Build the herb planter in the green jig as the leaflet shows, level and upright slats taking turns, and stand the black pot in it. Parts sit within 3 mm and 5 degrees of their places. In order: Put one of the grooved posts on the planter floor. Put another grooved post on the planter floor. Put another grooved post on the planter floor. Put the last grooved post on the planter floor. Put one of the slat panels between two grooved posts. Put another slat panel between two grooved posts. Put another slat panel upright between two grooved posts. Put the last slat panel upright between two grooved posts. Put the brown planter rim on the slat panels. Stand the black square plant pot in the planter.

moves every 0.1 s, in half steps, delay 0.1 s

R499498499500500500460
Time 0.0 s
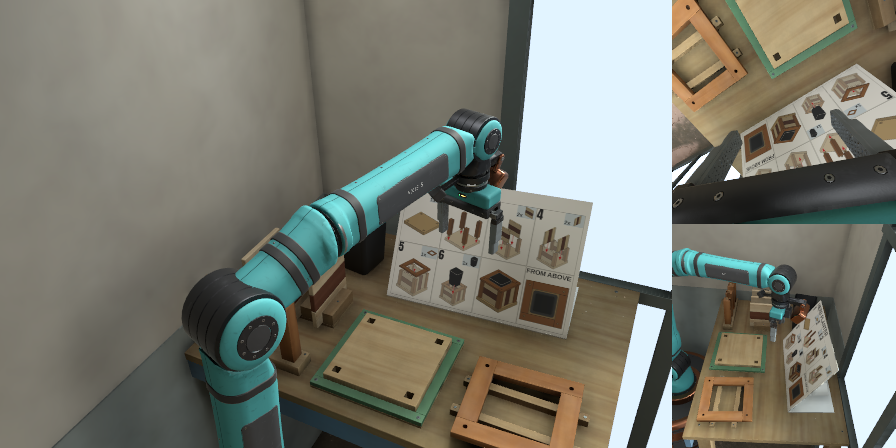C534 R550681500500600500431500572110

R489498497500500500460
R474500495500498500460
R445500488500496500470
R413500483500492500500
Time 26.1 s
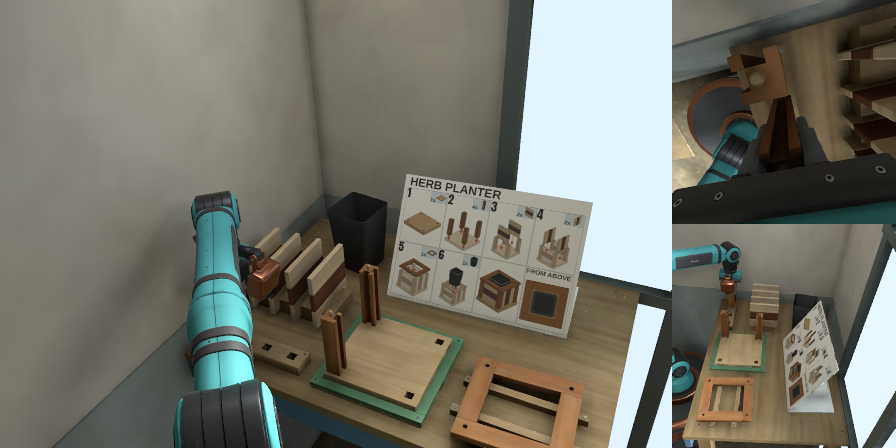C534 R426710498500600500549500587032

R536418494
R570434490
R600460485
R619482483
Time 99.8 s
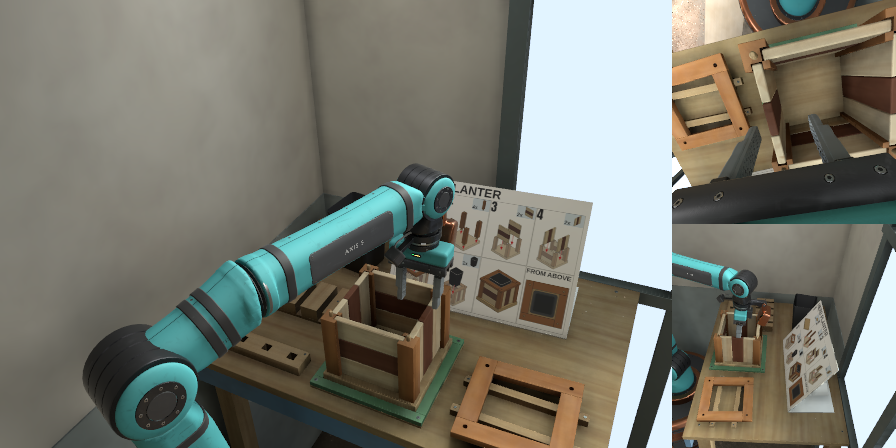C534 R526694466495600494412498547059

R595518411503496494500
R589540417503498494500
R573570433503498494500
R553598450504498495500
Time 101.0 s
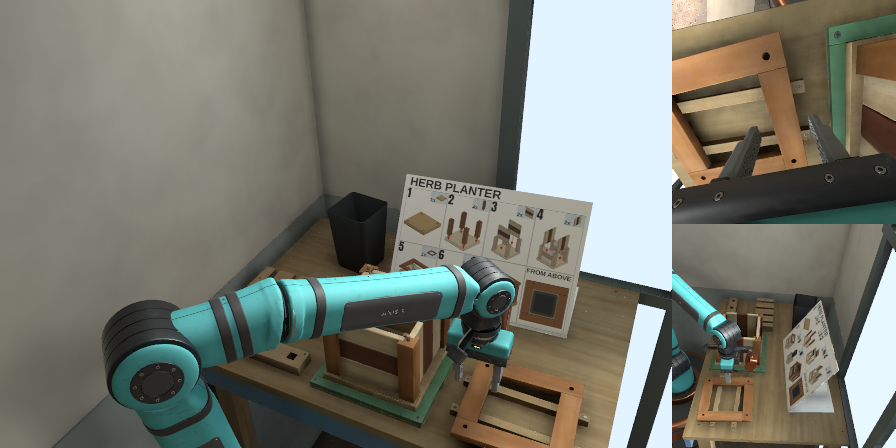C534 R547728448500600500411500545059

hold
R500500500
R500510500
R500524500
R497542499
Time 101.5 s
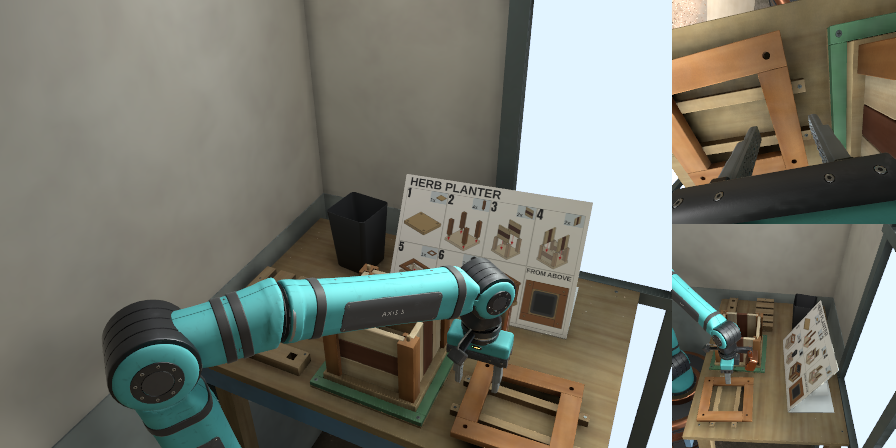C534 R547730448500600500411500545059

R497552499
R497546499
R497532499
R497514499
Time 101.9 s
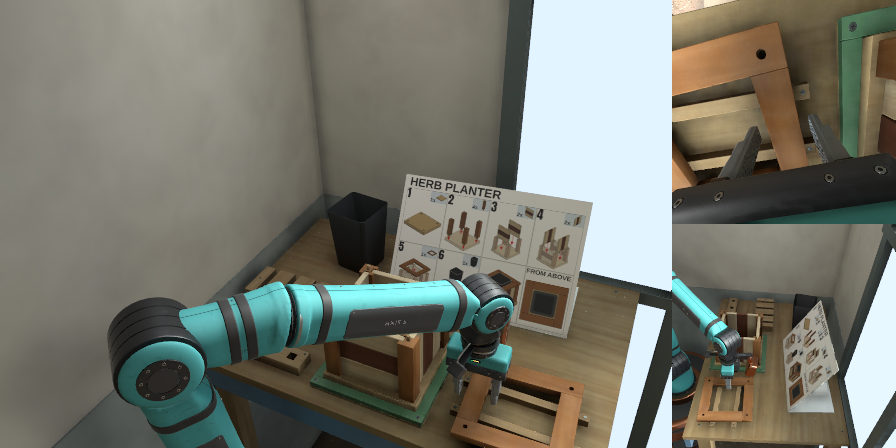C534 R547738448500600500411500545059

hold
hold
R500498500502500499460
R500498500502500499460
R499498498500500500460
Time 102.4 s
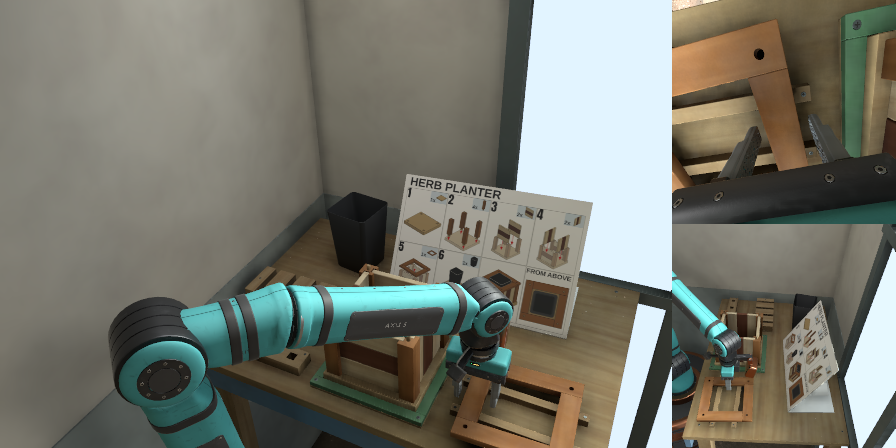C534 R547739448500600501411500545049

R497498499500498500462
R497496499
R497488499500500500500
R499478498
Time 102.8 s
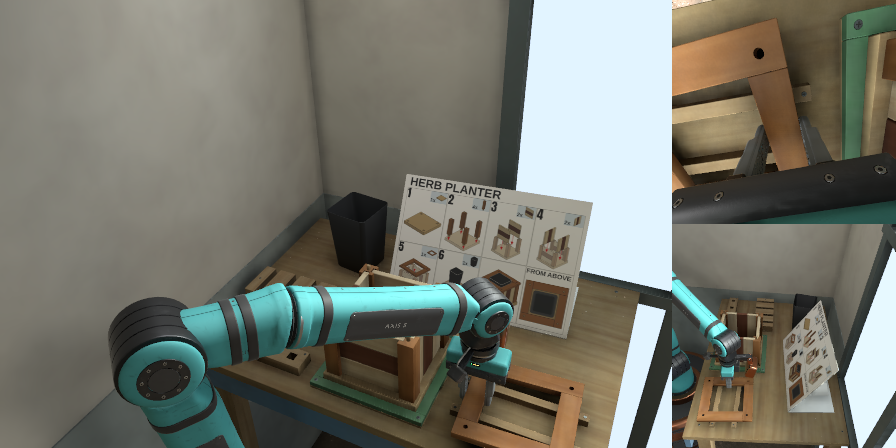C534 R547739448500600501410499544037

R499462498
R499446498
R496424500
R494408501499500498500
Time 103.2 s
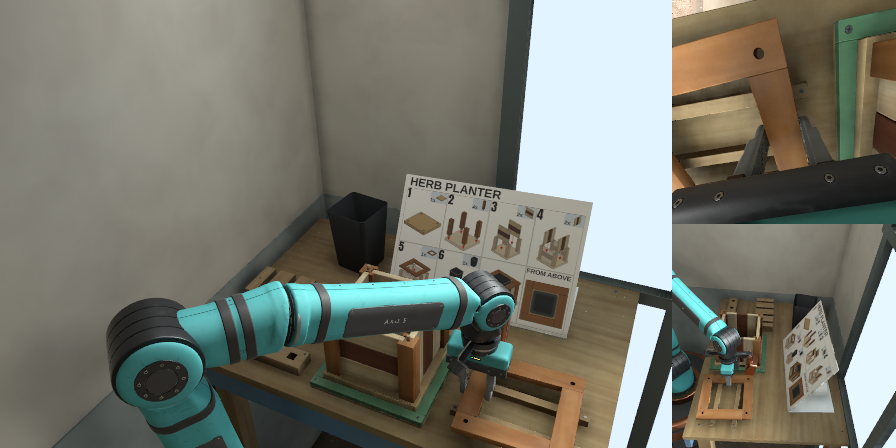C534 R547732448500600501410499544037

R489390505
R485382510499502498500
R473382518
R461388524
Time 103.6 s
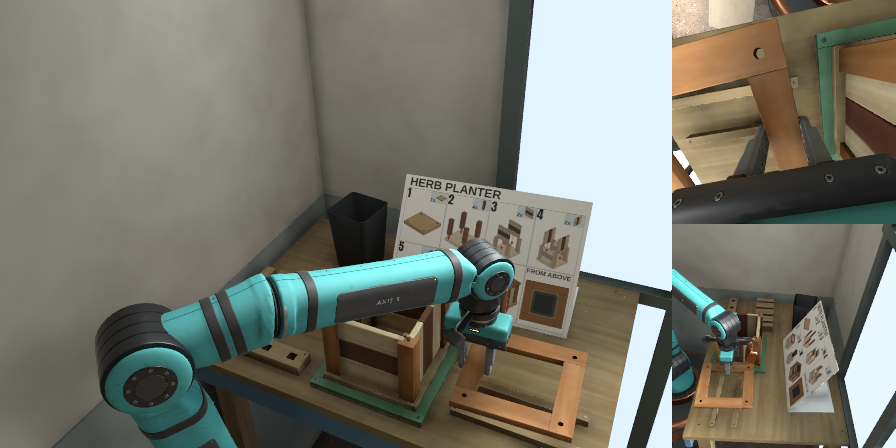C534 R545713450500600501411500545037

R446396534500502500500
R433406541
R421424552500502500500
R411442560500502500500
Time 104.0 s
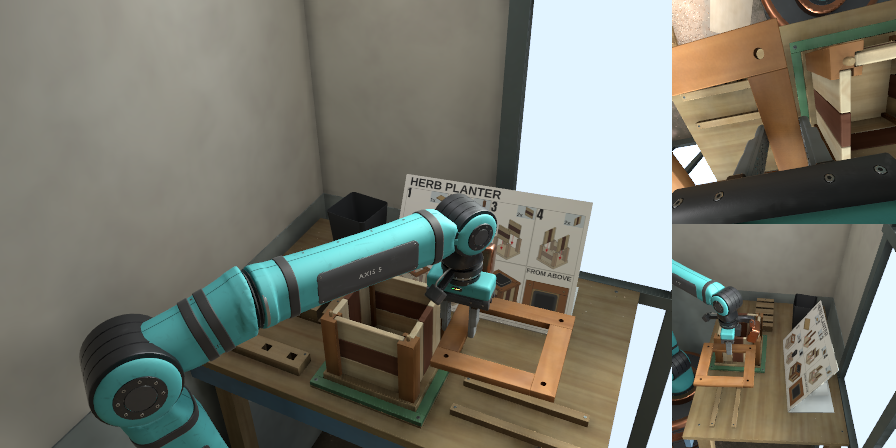C534 R535695456500600500411500546037

R404462566
R399478567502502499500
R398490568502502499500
R397496566
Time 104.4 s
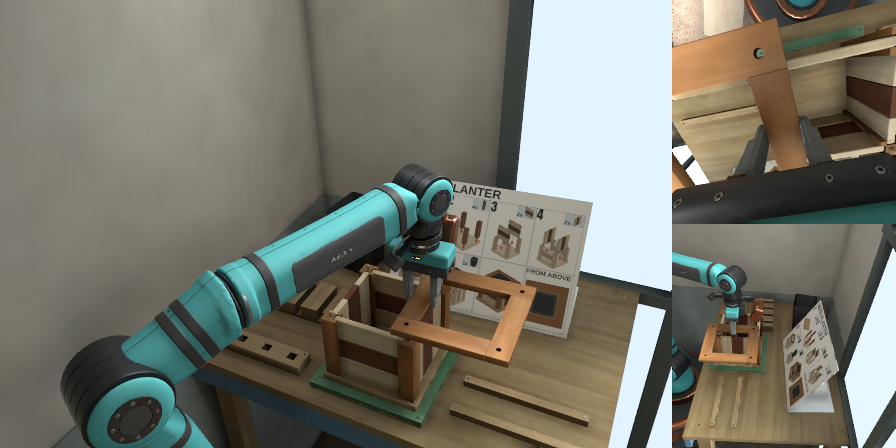C534 R518688468501600500412500548037

R396498568500502500500
R397500570
R401506568501502502500
R409514562
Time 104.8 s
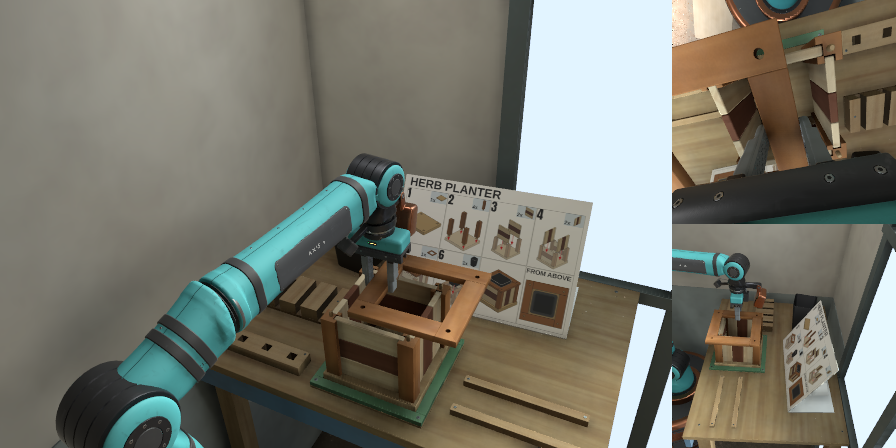C534 R500688480501600500413501549037

R433524544
R459528525
R483522510
hold
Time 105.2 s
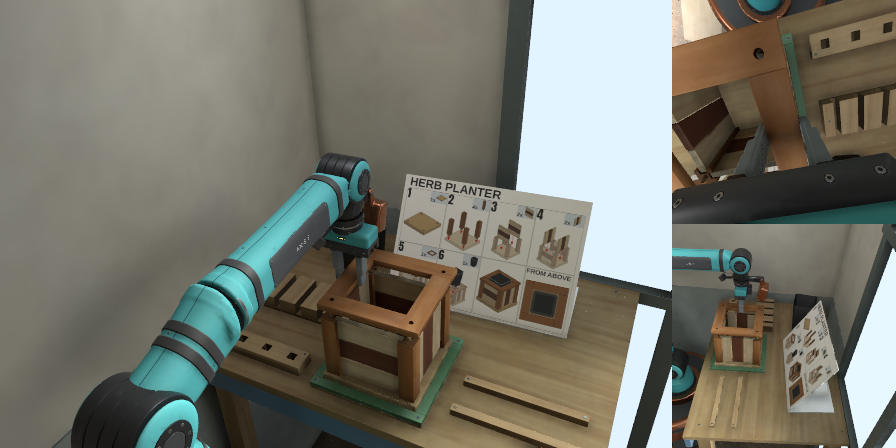C534 R489693488500600500413500549037

hold
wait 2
R499498498
R499502498
R499506498499500498500
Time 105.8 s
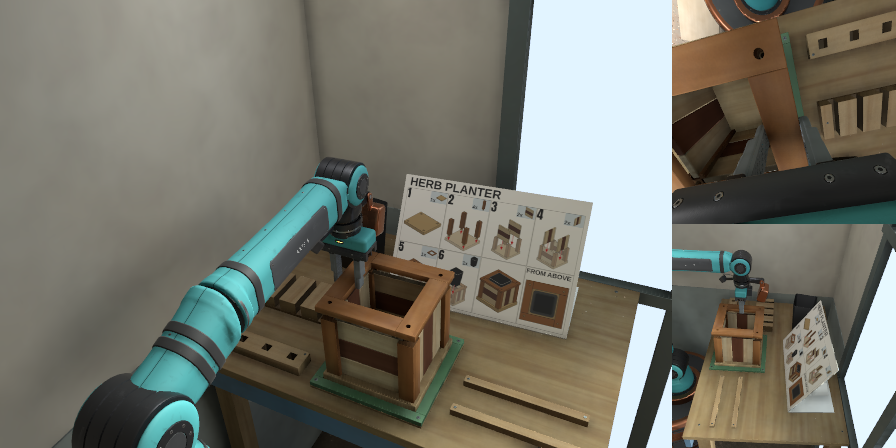C534 R488694488500600501413499549037

R499508498
R499510498
R499510498
R499510498
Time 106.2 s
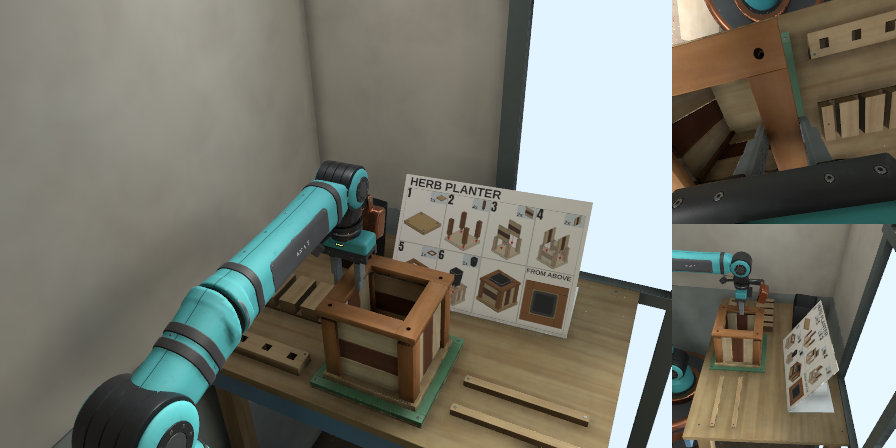C534 R488696488500600500413500549037

R499510498
R499510498
R499510498
R499508498
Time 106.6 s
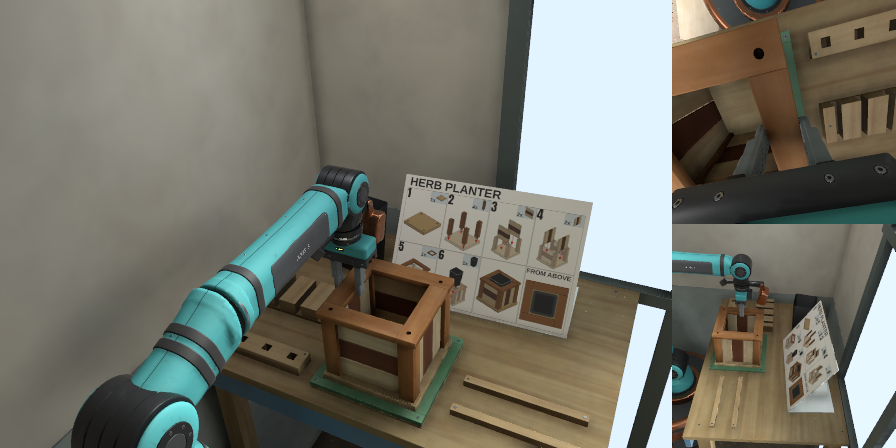C534 R489698488500600501413500549037

hold
R497502499499500498500
hold
hold
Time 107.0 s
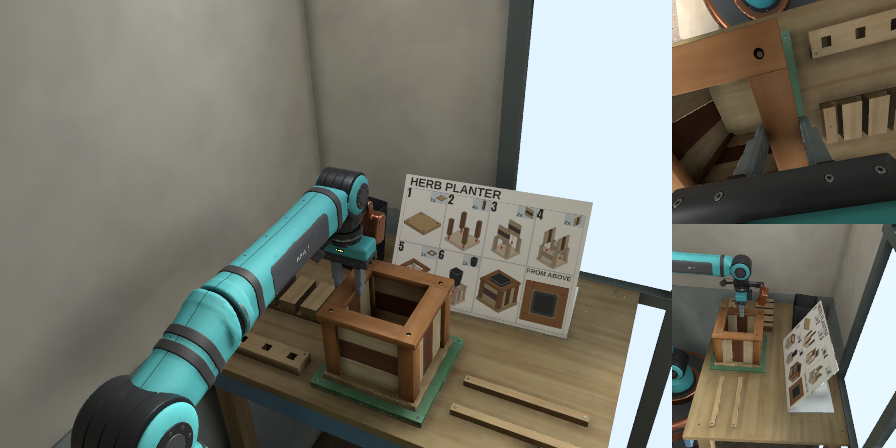C534 R488698488500600501413500549037

R499496498
hold
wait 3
R499498498500500500523
hold
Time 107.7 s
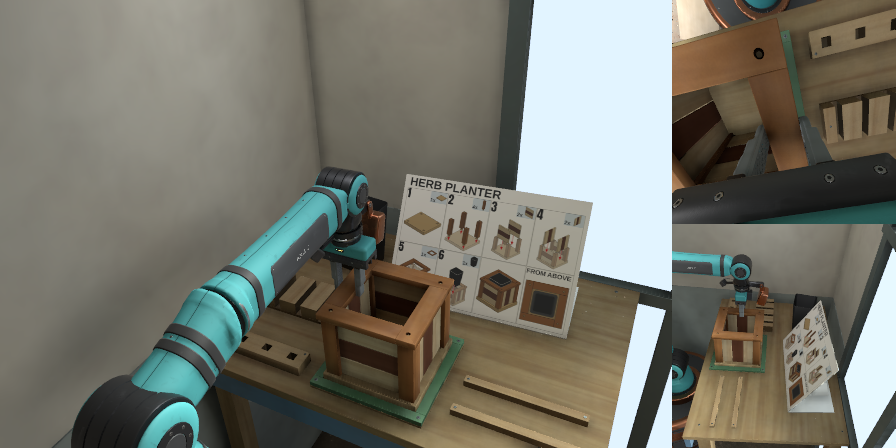C534 R488698488500600501413500549039

hold
hold
R497496499
R497488499
R498474497
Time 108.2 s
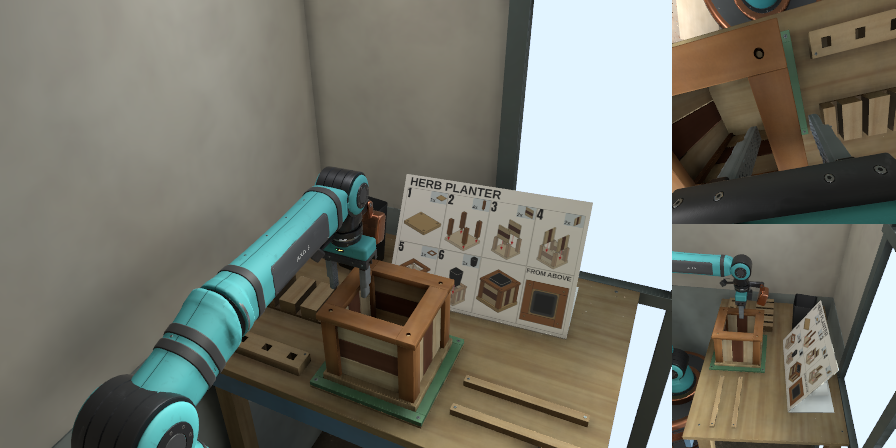C534 R488698488500600500413500549060

R498458497
R499454514
R497462552502502499500
R495478590501502497500
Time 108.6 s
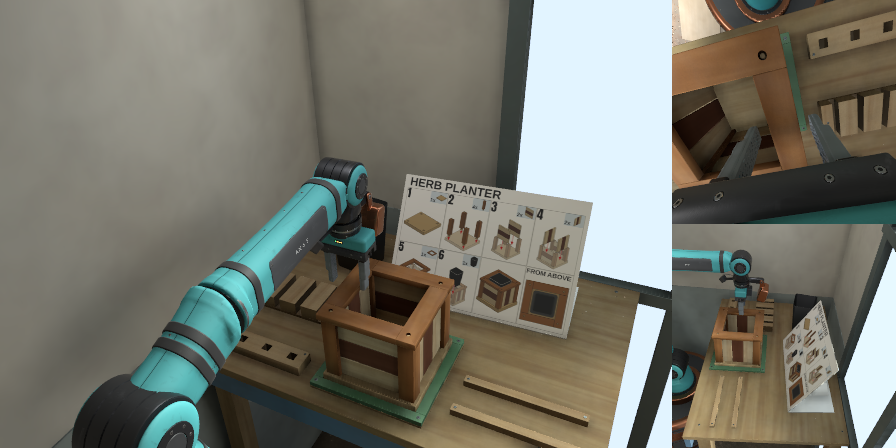C534 R488691489500600501413500549060

R494490616501504497500
R491494625502506496466
R492494627502508496500
R491494626504506495500
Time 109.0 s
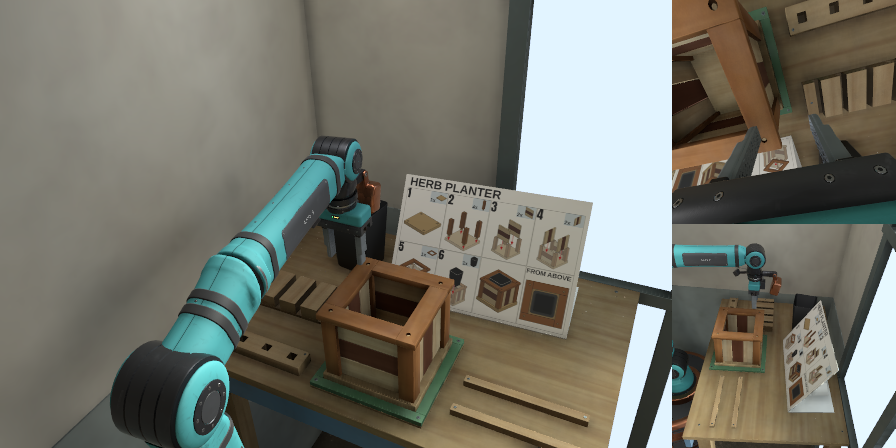C534 R487689510502600501414501552050

R494496624504506495500
R493498625504506495500
R494498625504508495500
R494498626504508495500
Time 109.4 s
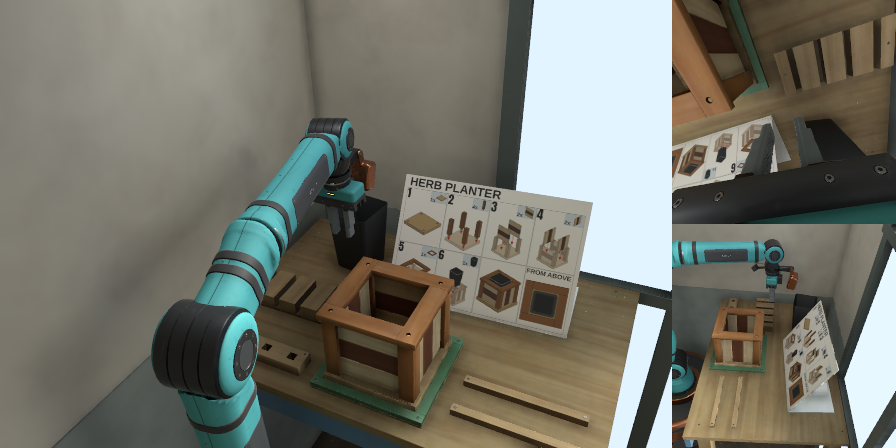C534 R486689533506600502417503555026

R494500624504508495500
R495500623504506495500
R494502622504506495500
R495504622502506496500
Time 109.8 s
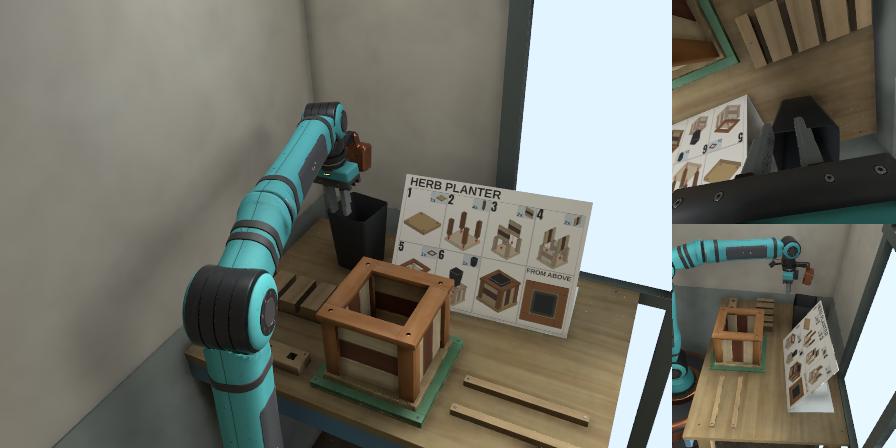C534 R485689556509600504419505559026

R494506619502506496500
R496510604503504498500
R495514575
R496514541
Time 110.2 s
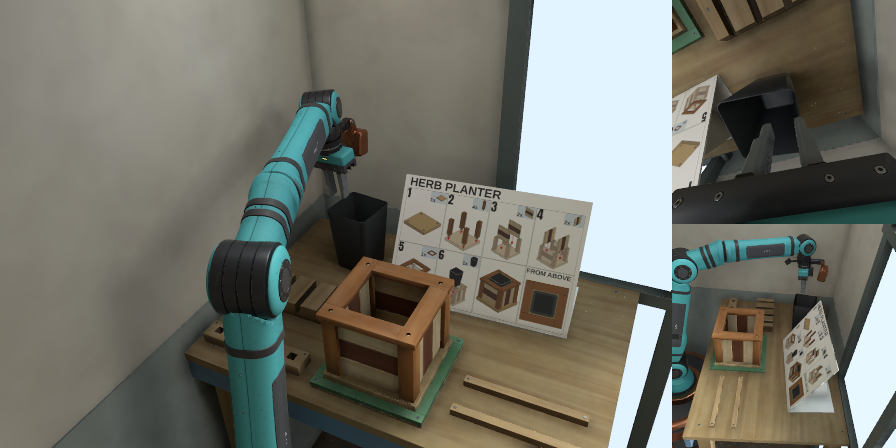C534 R484691577511599504422506562026

hold
R500502503
hold
hold
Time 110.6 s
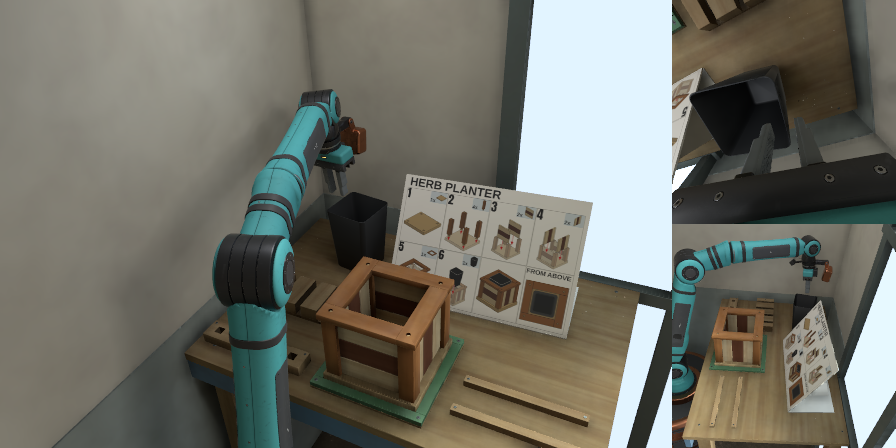C534 R484693581511599505422506562026

R502506496
R502516493
R503530495
R502536496
R500534497
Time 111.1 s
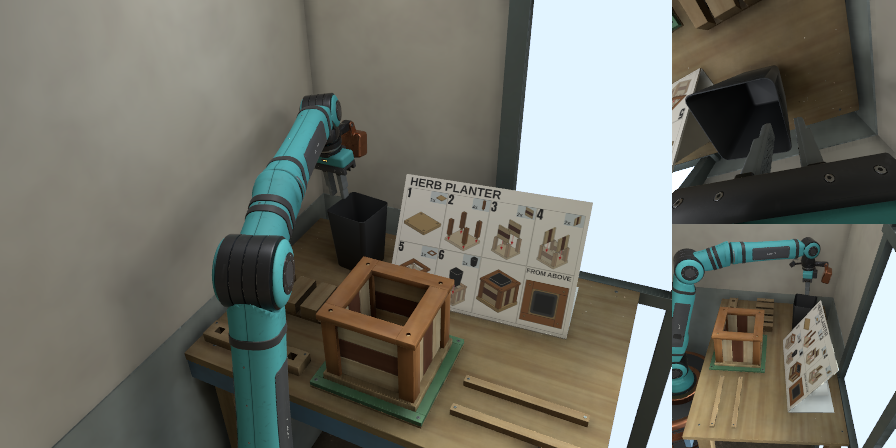C534 R484697580511599505422506562026

R500522497
hold
hold
hold
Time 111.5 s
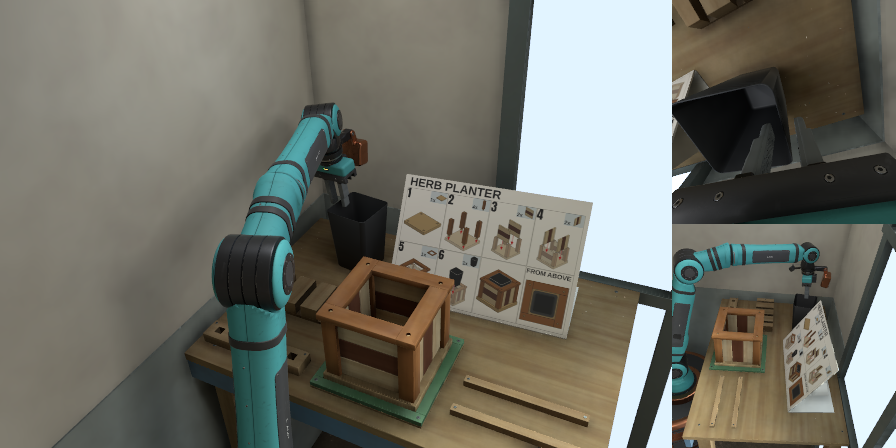C534 R484701580511599505422506562026

R500498497500500500474
hold
hold
hold
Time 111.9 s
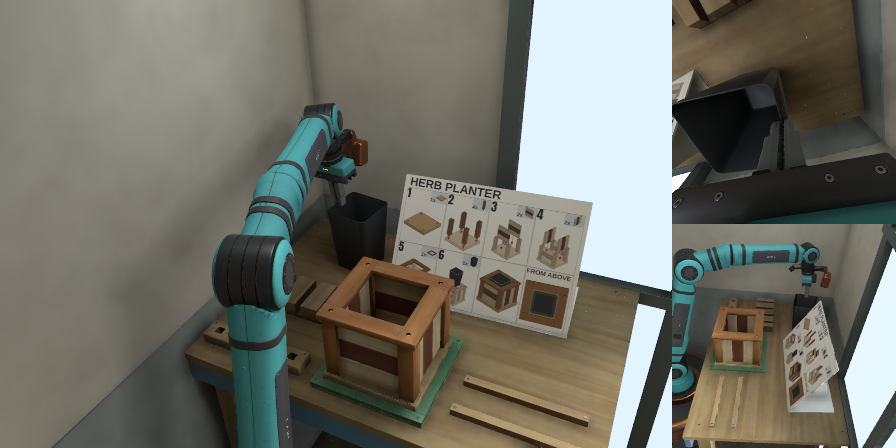C534 R484701580511599505422506562002

R499492498
R499482498
R499468496
R499454496
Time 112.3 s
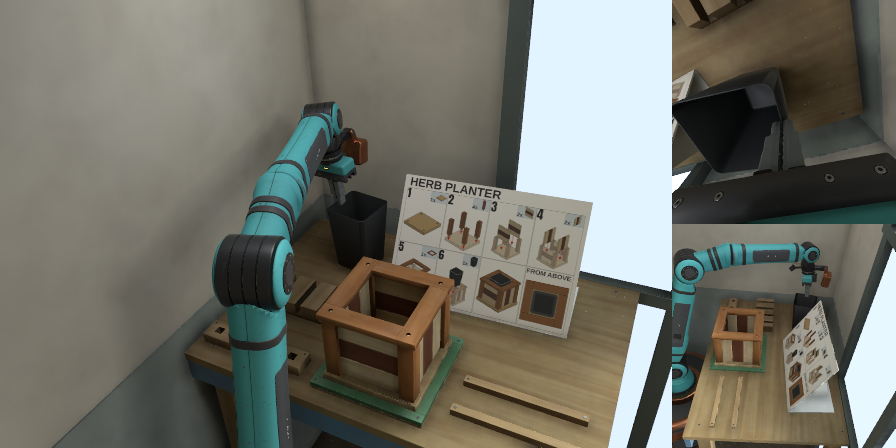C534 R484699581511599505422506562002

R500436490
R501416482
R504400463500498500500
R506390447500496500500
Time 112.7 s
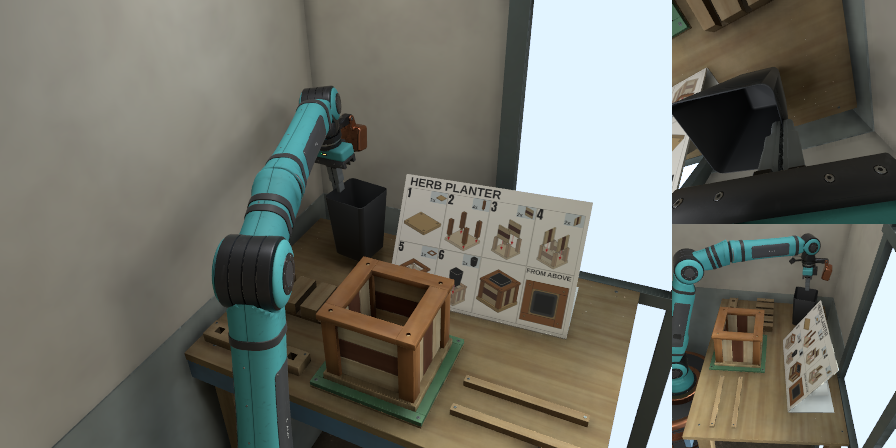C534 R484686578511599505421506561002

R507388434500496500500
R506390425499494498500
R507396417499494498500
R509404408499494498500
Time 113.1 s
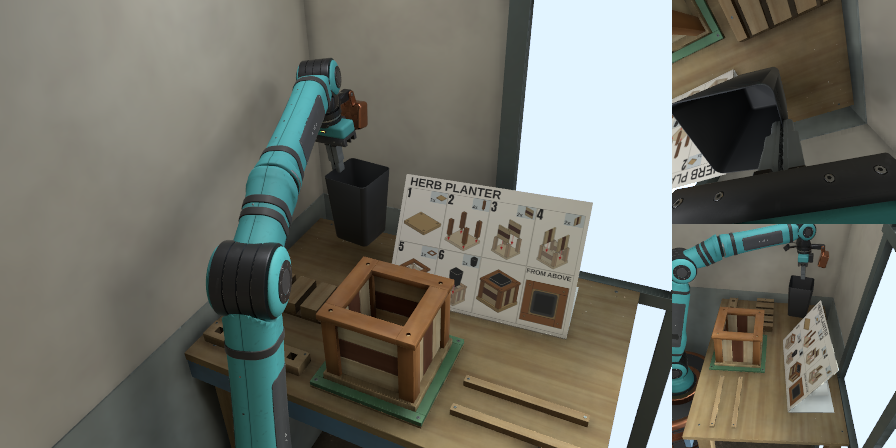C534 R486667566511599505419506559002

R512416397500494500500
R512430389500494500500
R512444382500494500500
R511454378499494498500
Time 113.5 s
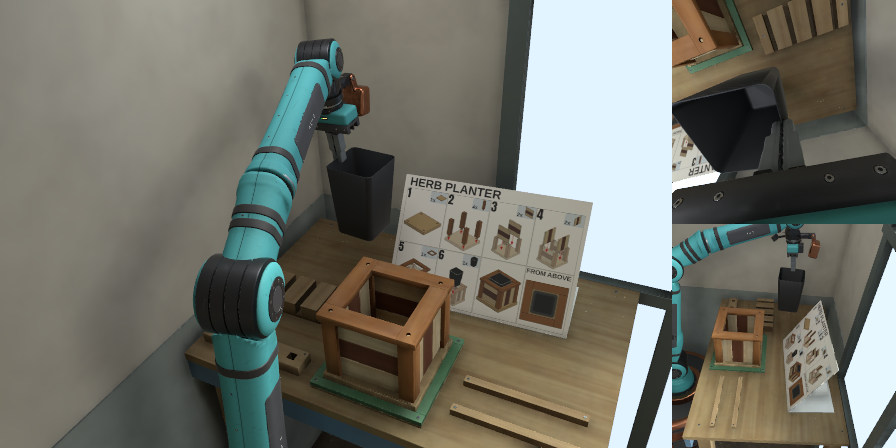C534 R488654547511599506417506556002

R514466373499494498500
R512476370499494498500
R513484368500494500500
R512492369500494500500
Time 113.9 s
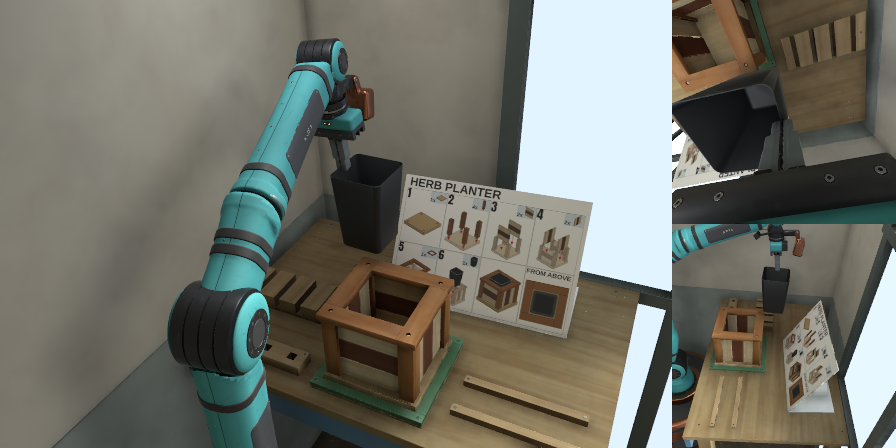C534 R490649524511599506415506552002

R514496369
R514498368499496498500
R513498369499496498500
R511500373499496498500
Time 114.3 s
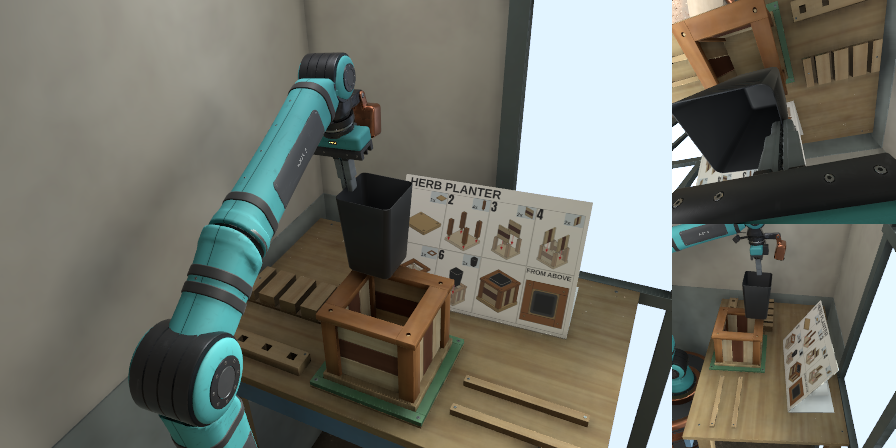C534 R493649500511599507414506550002

R510506393
R506512421
R504512454
R502508478
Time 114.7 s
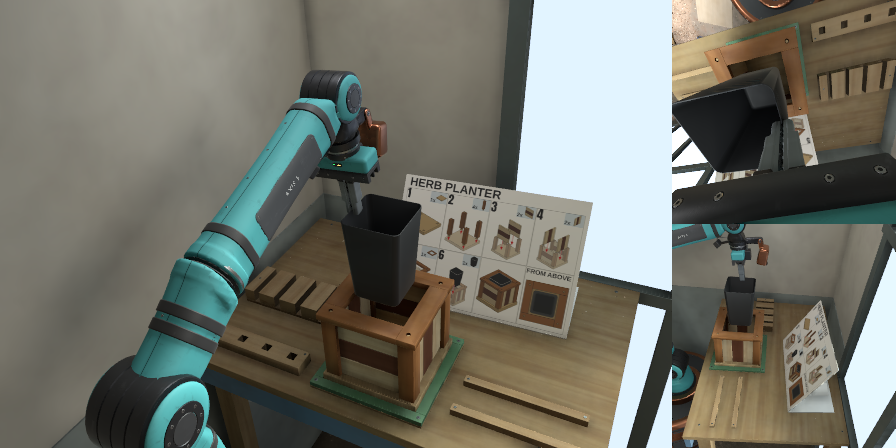C534 R494651485511599507413507549002

hold
hold
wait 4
R496496497
hold
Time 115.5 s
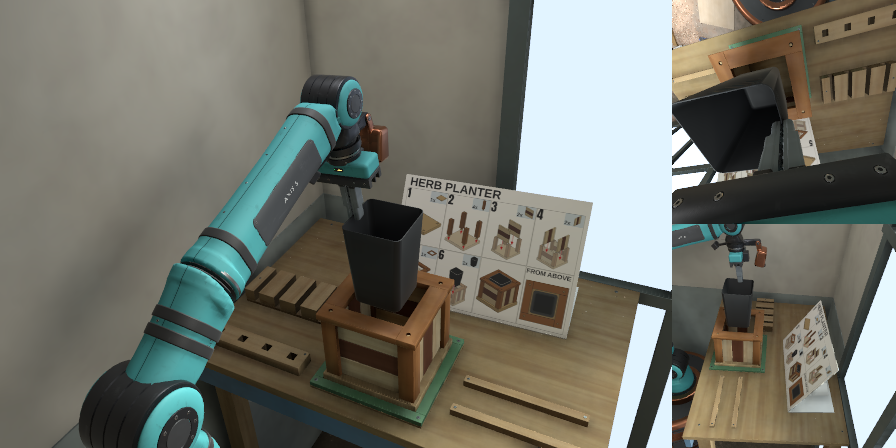C534 R494651484511599506413507549002

hold
R499498498
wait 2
R499508498
R500522500
R500548500
R499568503
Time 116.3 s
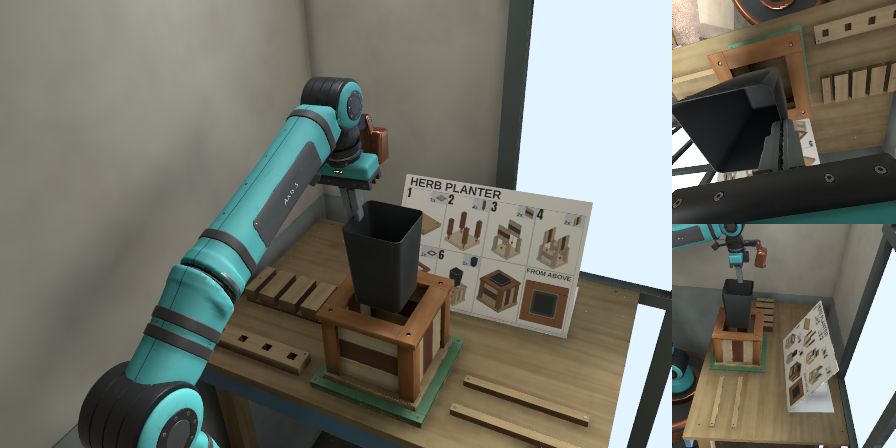C534 R495654484511599506413507549002

R498588501
R498598501
R500604500
R499602498
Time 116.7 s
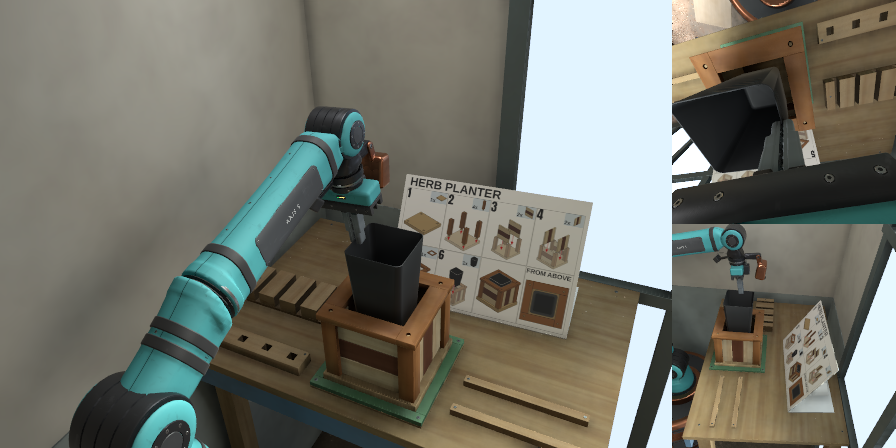C534 R495670485511599506413507549002

R499596498
R499586498
R499564498
R499542498
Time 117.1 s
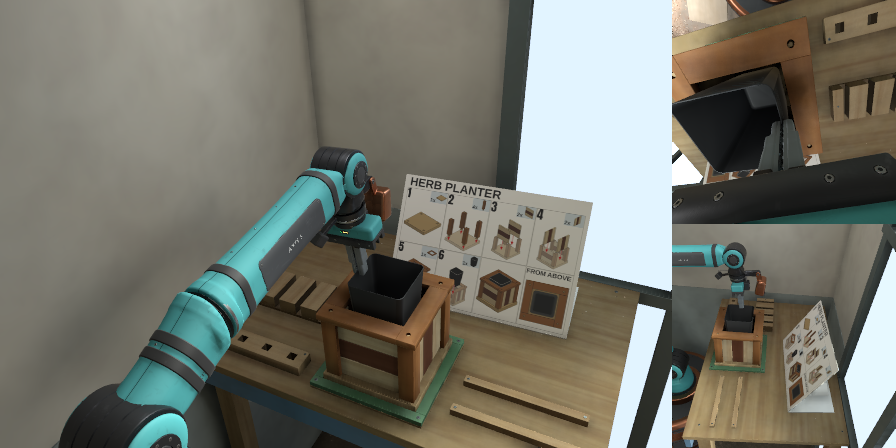C534 R495688485511599506413507549002

R496520497
hold
hold
R499496498
